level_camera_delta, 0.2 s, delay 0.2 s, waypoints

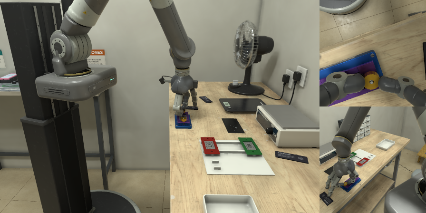R 99 425 995, 4 99 10, 40 -11 91, 17, tips 0 -23 157, 30 99 175, 0 18 159, -30 96 175. Camera 459, 0 38 93, 100 1 0

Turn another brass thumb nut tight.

R502501499499577500485t500513493i500496502m500480489r500500500
